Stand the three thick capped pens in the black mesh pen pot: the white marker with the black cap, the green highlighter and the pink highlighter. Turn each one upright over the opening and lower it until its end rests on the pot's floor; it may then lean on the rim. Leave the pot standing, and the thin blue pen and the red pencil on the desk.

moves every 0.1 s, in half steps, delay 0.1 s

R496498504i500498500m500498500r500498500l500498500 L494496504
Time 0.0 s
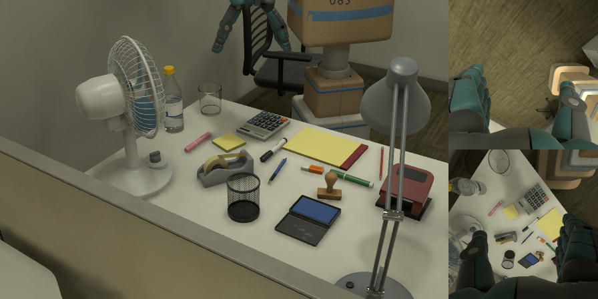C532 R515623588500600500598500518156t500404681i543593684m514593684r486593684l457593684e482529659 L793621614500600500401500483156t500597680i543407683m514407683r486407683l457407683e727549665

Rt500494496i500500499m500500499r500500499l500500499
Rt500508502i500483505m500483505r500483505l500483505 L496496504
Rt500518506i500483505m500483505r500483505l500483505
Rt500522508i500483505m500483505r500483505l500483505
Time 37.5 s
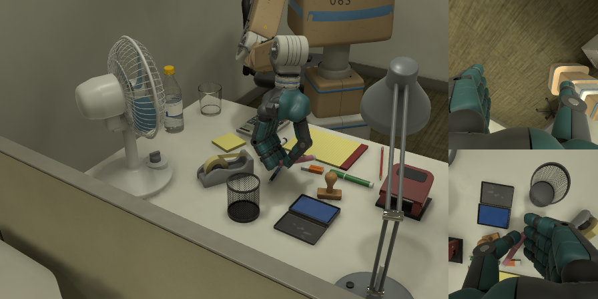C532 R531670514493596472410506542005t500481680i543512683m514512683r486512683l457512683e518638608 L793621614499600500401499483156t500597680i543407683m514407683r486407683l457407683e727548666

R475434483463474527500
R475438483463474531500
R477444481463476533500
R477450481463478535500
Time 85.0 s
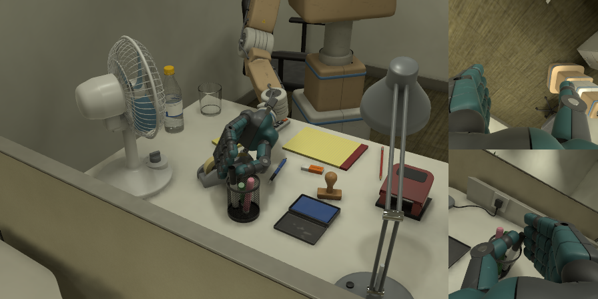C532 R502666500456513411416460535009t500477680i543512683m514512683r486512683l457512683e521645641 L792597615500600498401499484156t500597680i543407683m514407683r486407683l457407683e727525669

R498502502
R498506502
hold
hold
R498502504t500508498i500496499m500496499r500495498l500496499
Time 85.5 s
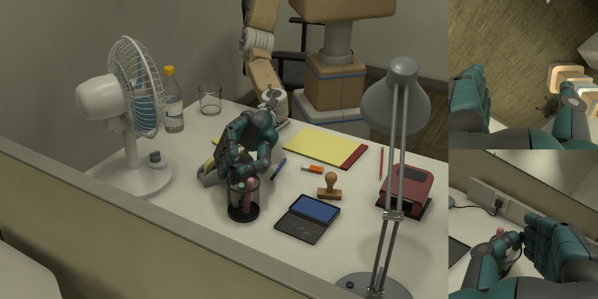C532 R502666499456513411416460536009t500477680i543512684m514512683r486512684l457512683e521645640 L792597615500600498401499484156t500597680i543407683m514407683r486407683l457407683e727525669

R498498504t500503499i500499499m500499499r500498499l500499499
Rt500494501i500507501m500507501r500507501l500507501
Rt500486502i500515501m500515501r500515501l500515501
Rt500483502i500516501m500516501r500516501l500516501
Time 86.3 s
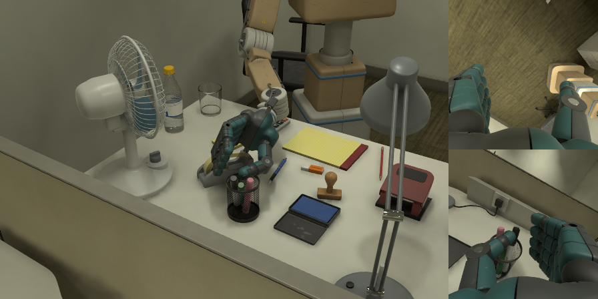C532 R502666500456514411415460535033t500468680i543527683m514527683r486527683l457527683e520645641 L792597615500600498401499484156t500597680i543407683m514407683r486407683l457407683e727525669

R501450514508502496500
R507436522512502494500
R513428531514500493500
R518430543516500491500
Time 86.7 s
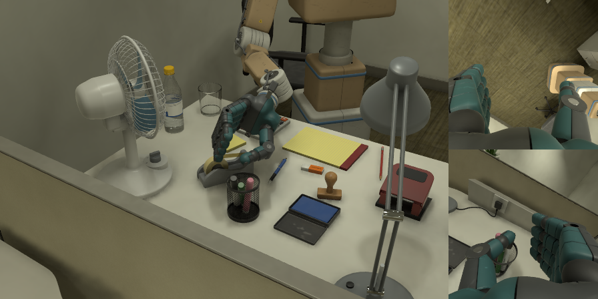C532 R503656503456522413414460533034t500468680i543528683m514528683r486528683l457528683e517645643 L792597615500600498401499484156t500597680i543407683m514407683r486407683l457407683e727525669

R522438553516500493500
R528446561516500493500
R530458565514500493500
R529470567512500492500
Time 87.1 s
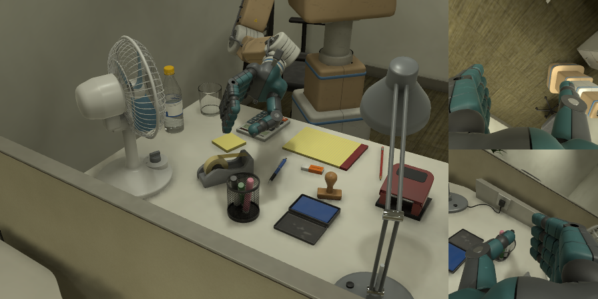C532 R509643514459535416412462527034t500468680i543528683m514528683r486528683l457528683e513645646 L792597615500600498401499484156t500597680i543407683m514407683r486407683l457407683e727525669

R528480563512502492500
R520490549510502494500
R511496532
R503500516
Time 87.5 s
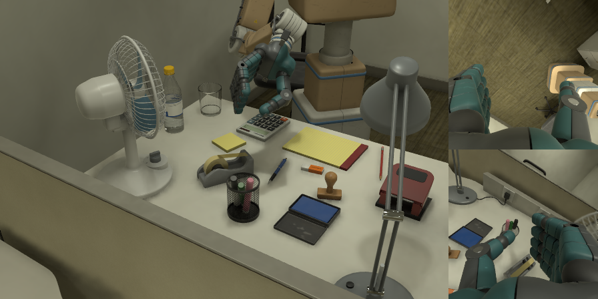C532 R515638527461544419410464524034t500468680i543528683m514528683r486528683l457528683e514647649 L792597615500600498401499484156t500597680i543407683m514407683r486407683l457407683e727526669

hold
hold
R496496502502500500500
hold
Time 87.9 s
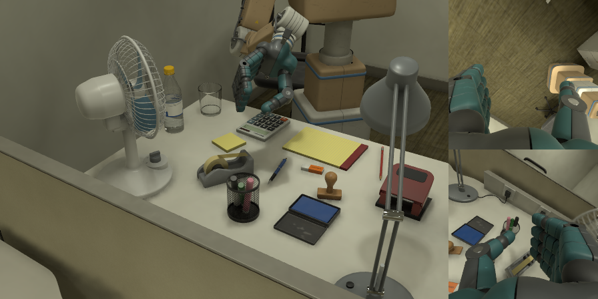C532 R516639529461544420410464524034t500468680i543528683m514528683r486528683l457528683e514648650 L792597615500600498401500484156t500597680i543407683m514407683r486407683l457407683e727525669

hold
R498498502
hold
hold
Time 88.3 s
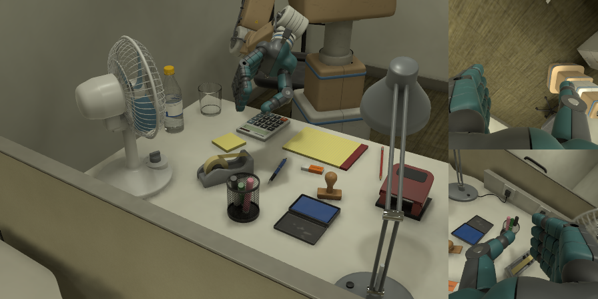C532 R516639529461545420410463524034t500468680i543528683m514528683r486528683l457528683e514647650 L792597615500600498401499484156t500597680i543407683m514407683r486407683l457407683e727525669

hold
hold
hold
hold
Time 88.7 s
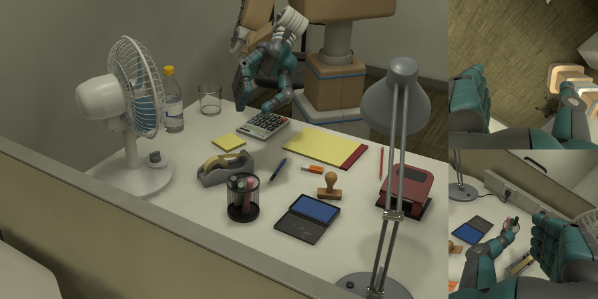C532 R516639529461545420410464524034t500468680i543528683m514528683r486528683l457528683e514647650 L792597615500600498401499484156t500597680i543407683m514407683r486407683l457407683e727525669

hold
hold
hold
hold
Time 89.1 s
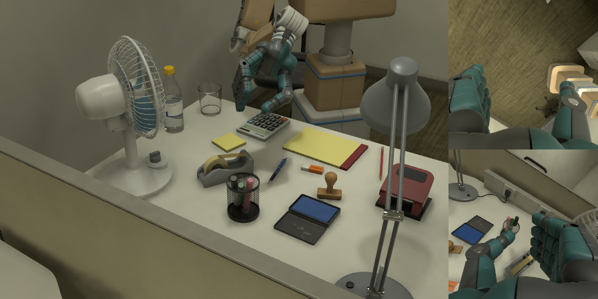C532 R516639529461545420410464524034t500468680i543528683m514528683r486528683l457528683e514647650 L792597615500600498401499484156t500597680i543407683m514407683r486407683l457407683e727525669

done
